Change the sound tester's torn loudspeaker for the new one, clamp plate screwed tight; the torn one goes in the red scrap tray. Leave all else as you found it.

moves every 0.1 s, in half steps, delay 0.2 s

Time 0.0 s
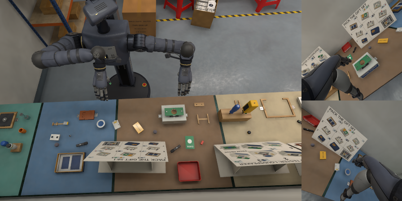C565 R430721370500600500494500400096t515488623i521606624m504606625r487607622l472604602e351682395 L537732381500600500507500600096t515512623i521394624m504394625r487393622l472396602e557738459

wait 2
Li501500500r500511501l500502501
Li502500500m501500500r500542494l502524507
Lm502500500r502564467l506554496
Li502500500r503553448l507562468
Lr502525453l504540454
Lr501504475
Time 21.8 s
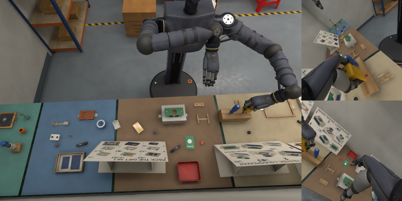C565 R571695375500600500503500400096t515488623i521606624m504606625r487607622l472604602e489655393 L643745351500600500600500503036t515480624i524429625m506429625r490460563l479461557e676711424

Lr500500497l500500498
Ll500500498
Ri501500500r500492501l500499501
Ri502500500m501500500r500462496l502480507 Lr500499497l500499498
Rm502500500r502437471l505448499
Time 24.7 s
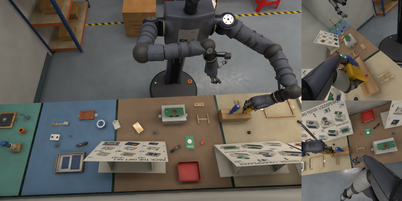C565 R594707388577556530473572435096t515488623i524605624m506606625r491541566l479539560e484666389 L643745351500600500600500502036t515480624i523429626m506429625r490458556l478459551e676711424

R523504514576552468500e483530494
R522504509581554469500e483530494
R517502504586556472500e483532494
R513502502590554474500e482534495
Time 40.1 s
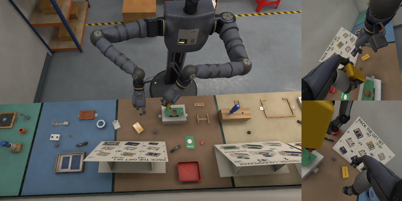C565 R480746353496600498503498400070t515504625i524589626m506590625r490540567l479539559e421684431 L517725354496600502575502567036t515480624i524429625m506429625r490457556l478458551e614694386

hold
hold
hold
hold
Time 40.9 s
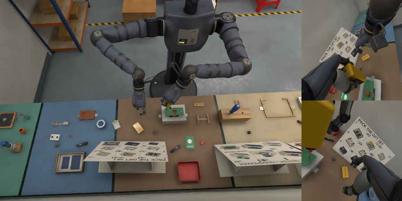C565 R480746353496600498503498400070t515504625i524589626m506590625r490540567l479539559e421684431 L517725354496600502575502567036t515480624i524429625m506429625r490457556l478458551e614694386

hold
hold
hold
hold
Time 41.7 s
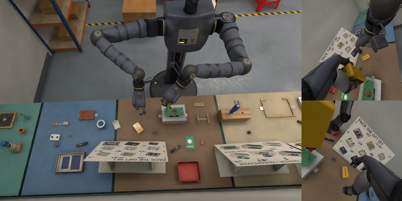C565 R480746353496600498503498400070t515504625i524589626m506590625r490540567l479539559e421684431 L517724354496600501575502567036t515480624i524429625m506429625r490457556l478458551e614694386

hold
hold
hold
L503502497
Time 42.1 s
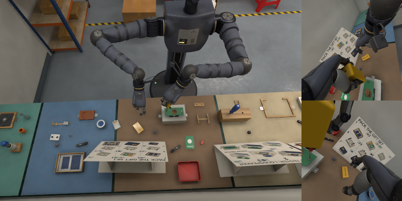C565 R480746353496600498503498400070t515504625i524589626m506590625r490540567l479539559e421684431 L517724354496600501575502567036t515480624i524429625m506429625r490457556l478458551e614694386

L509480498
L536470497
L571466500
L595480503
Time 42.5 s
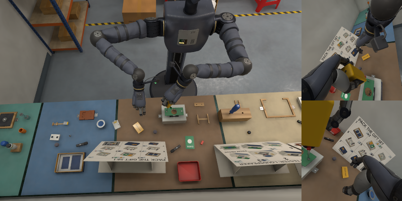C565 R479747352496600499503499400070t515504625i524589626m506590625r490540567l479539559e421684431 L519722353497600503575500567036t515480624i524429626m506429625r490457556l478458551e614693386

L599492501e586504519
L578502499e569502518
L550504498
L521502499
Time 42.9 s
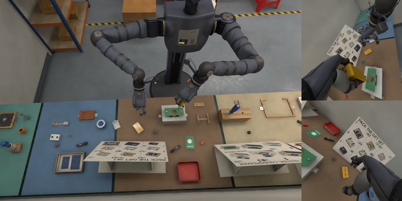C565 R480746353496600499503499400070t515504625i524589626m506590625r490540567l479539559e421684432 L538719353497600502574501567036t515480624i523429626m506429625r490457556l478458551e630693389

hold
L500498503
hold
hold
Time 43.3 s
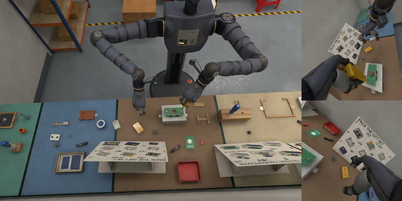C565 R479746353496600498503499400070t515504625i524589626m506590625r490540567l479539559e421684432 L542720353497600502574501567036t515480624i523429626m506429625r490457556l478458551e636694391

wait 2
L500506503
L501516507
L501516507
L500510503
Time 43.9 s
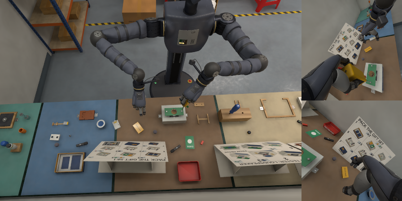C565 R479746353496600499503499400070t515504625i524589626m506590625r490540567l479539559e421684432 L542721353497600502574500567036t515480624i523429626m506429625r490457556l478458551e636694391

L500508500t503465488m500518493
L500508500
hold
L501498501
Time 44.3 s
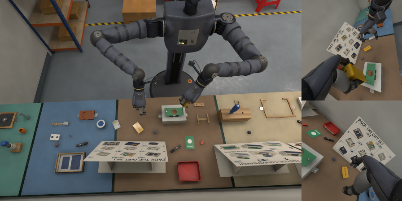C565 R479746353496600499503499400070t515504625i524589626m506590625r490540567l479539559e421684432 L542724354497600502574500567036t515480624i523429626m506429625r490457556l478458551e637696391

hold
hold
L500500500
L500504500
L501514501
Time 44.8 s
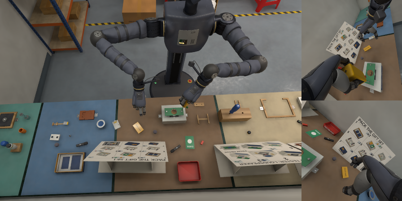C565 R479746353496600499503499400070t515504625i524589626m506590625r490540567l479539559e421684432 L543724354497600502574500567036t515480624i524429626m507429625r490457556l478458551e637696391

L500518503
L501520501500502500500
hold
hold
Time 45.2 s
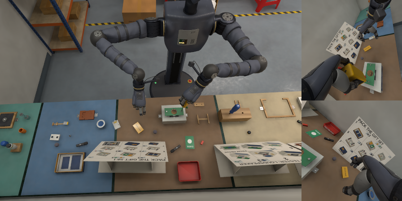C565 R479746353496600498503498400070t515504625i524589626m506590625r490540567l479539559e421684432 L542725354497600501575502567036t514480624i524429625m507429625r490457556l478458551e637697391

hold
hold
hold
hold
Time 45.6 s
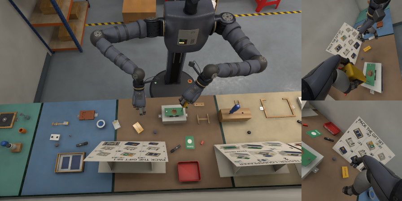C565 R479746353496600498503498400070t515504625i524589626m506590625r490540567l479539559e421684432 L542725354496600501575502566036t514480624i524429625m507429625r490457556l478458551e638697391

L501520499
hold
hold
hold
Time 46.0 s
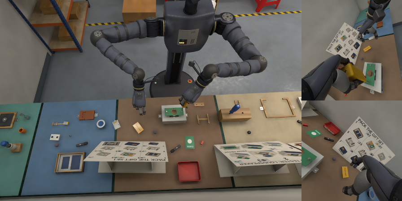C565 R479746353496600498503498400070t515504625i524589626m506590625r490540567l479539559e421684432 L542725354496600501575502566036t514480624i524429625m507429625r490457556l478458551e638697391

hold
hold
hold
hold
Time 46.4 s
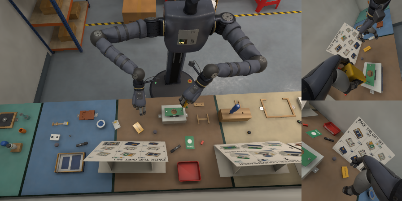C565 R479746353496600498503498400070t515504625i524589626m506590625r490540567l479539559e421684432 L542725354496600501575502566036t514480624i524429625m507429625r490457556l478458551e638697391

hold
hold
hold
hold
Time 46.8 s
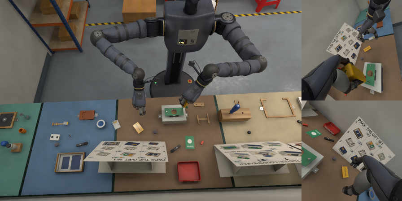C565 R479746353496600498503498400070t515504625i524589626m506590625r490540567l479539559e421684432 L542725354496600501575502566036t514480624i524429625m507429625r490457556l478458551e638697391

hold
hold
hold
hold
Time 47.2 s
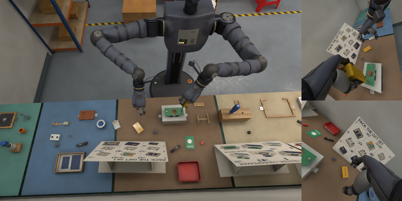C565 R479746353496600498503498400070t515504625i524589626m506590625r490540567l479539559e421684432 L542725354496600501575502566036t514480624i524430625m507429625r490457556l478458551e638697391

hold
hold
hold
hold
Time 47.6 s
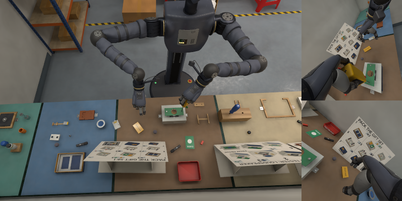C565 R479746353496600498503498400070t515504625i524589626m506590625r490540567l479539559e421684432 L542724354496600501575502566036t514480624i524430625m507429625r490457556l478458551e638697391

hold
hold
hold
hold
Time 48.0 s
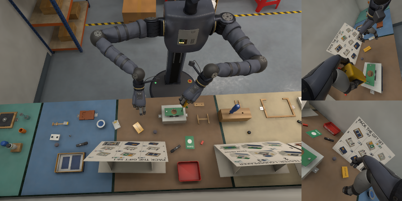C565 R479746353496600498503498400070t515504625i524589626m506590625r490540567l479539559e421684432 L542724354496600501575502566036t514480624i524430625m507429625r490457556l478458551e637697391

hold
hold
hold
hold
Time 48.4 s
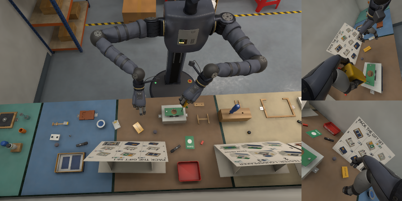C565 R479746353496600498503498400070t515504625i524589626m506590625r490540567l479539559e421684432 L542724354496600501575502566036t514480624i524430625m507429625r490457556l478458551e637697391

hold
hold
hold
hold
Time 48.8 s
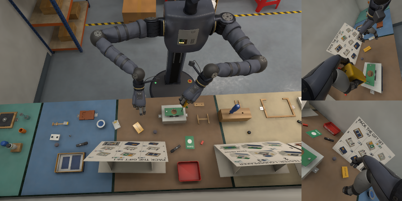C565 R479746353496600498503498400070t515504625i524589626m506590625r490540567l479539559e421684432 L542724354496600501575502566036t514480624i524430625m507429625r490457556l478458551e637697391

hold
hold
hold
hold
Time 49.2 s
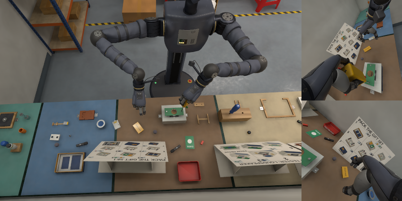C565 R479746353496600498503498400070t515504625i524589626m506590625r490540567l479539559e421684432 L542724354496600501575502566036t514480624i524430625m507429625r490457556l478458551e637697391

hold
hold
hold
hold
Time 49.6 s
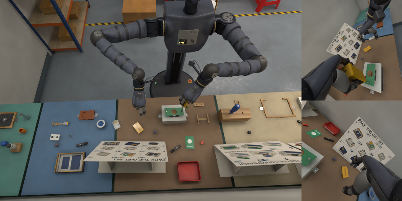C565 R479746353496600498503498400070t515504625i524589626m506590625r490540567l479539559e421684432 L542724354496600501575502566036t514480624i524430625m507429625r490457556l478458551e637697391

hold
hold
hold
hold
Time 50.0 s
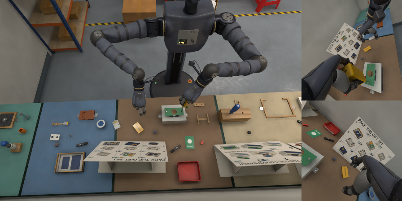C565 R479746353496600498503498400070t515504625i524589626m506590625r490540567l479539559e421684432 L542724354496600501575502566036t514480624i524430625m507429625r490457556l478458551e637697391

hold
hold
hold
hold
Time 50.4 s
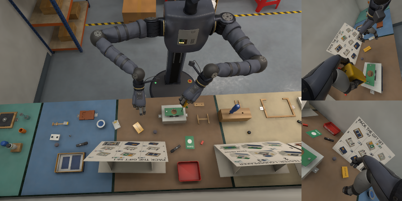C565 R479746353496600498503498400070t515504625i524589626m506590625r490540567l479539559e421684432 L542724354496600501575502566036t514480624i524430625m507429625r490457556l478458551e637697391

hold
hold
hold
hold
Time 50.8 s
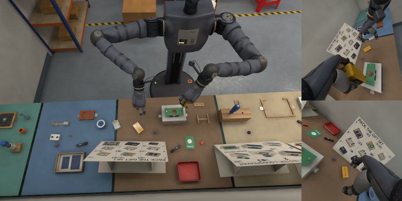C565 R479746353496600498503498400070t515504625i524589626m506590625r490540567l479539559e421684432 L542724354496600501575502566036t514480624i524430625m507429625r490457556l478458551e637697391

hold
hold
hold
hold
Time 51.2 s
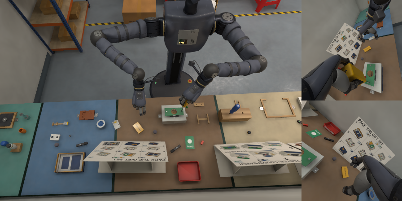C565 R479746353496600498503498400070t515504625i524589626m506590625r490540567l479539559e421684432 L542724354496600501575502566036t514480624i524430625m507429625r490457556l478458551e637697391

hold
hold
hold
hold
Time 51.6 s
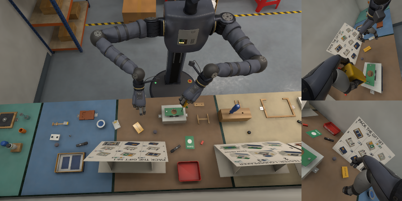C565 R479746353496600498503498400070t515504625i524589626m506590625r490540567l479539559e421684432 L542724354496600501575502566036t514480624i524430625m507429625r490457556l478458551e637697391

hold
hold
hold
hold
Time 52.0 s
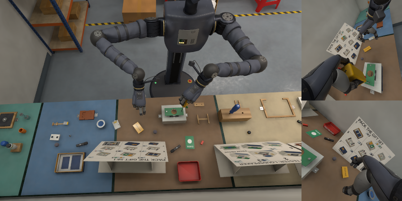C565 R479746353496600498503498400070t515504625i524589626m506590625r490540567l479539559e421684432 L542724354496600501575502566036t514480624i524430625m507429625r490457556l478458551e637697391

hold
hold
hold
hold
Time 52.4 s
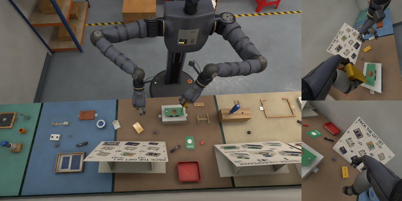C565 R479746353496600498503498400070t515504625i524589626m506590625r490540567l479539559e421684432 L542724354496600501575502566036t514480624i524430625m507429625r490457556l478458551e637697391

hold
hold
hold
hold
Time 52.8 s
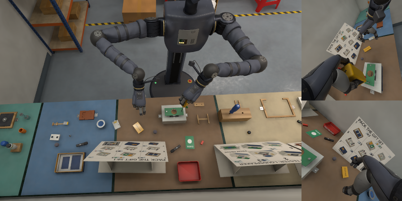C565 R479746353496600498503498400070t515504625i524589626m506590625r490540567l479539559e421684432 L542724354496600501575502566036t514480624i524430625m507429625r490457556l478458551e637697391

hold
hold
hold
hold
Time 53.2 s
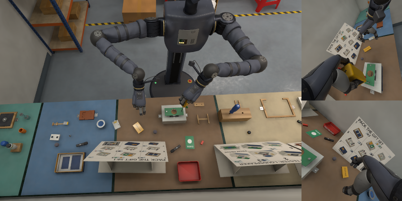C565 R479746353496600498503498400070t515504625i524589626m506590625r490540567l479539559e421684432 L542724354496600501575502566036t514480624i524430625m507429625r490457556l478458551e637697391

hold
hold
hold
hold
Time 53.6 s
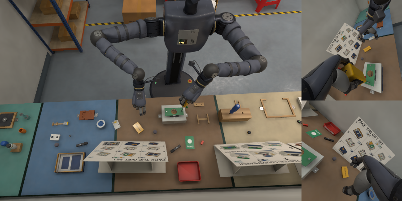C565 R479746353496600498503498400070t515504625i524589626m506590625r490540567l479539559e421684432 L542724354496600501575502566036t514480624i524430625m507429625r490457556l478458551e637697391

hold
hold
hold
hold
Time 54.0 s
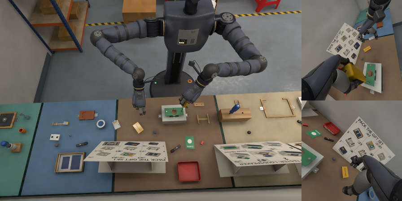C565 R479746353496600498503498400070t515504625i524589626m506590625r490540567l479539559e421684432 L542724354496600501575502566036t514480624i524430625m507429625r490457556l478458551e637697391

hold
hold
hold
hold
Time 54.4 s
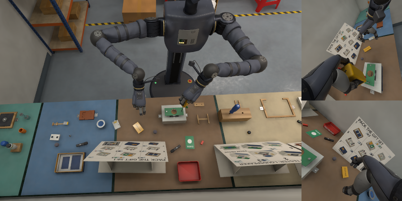C565 R479746353496600498503498400070t515504625i524589626m506590625r490540567l479539559e421684432 L542724354496600501575502566036t514480624i524430625m507429625r490457556l478458551e637697391

hold
hold
hold
hold
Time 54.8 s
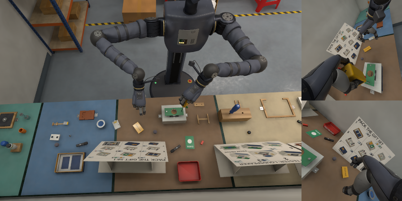C565 R479746353496600498503498400070t515504625i524589626m506590625r490540567l479539559e421684432 L542724354496600501575502566036t514480624i524430625m507429625r490457556l478458551e637697391

hold
hold
hold
hold
